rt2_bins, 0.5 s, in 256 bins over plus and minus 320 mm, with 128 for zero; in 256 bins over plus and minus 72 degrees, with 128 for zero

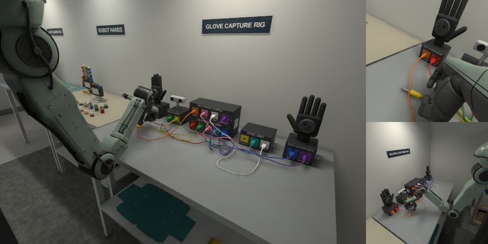R 591 190 31, -7 33 -94, 97 25 2, 9, tips 22 36 128, 24 76 130, 8 52 89, -14 48 80. Base. Camera -70 -559 467, 74 53 -40, 59 -81 1

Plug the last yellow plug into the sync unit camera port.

0 126 135 117 128 128 128 228 128 128 128 128 128 128 128 128 128 128 128 128 128 128 128
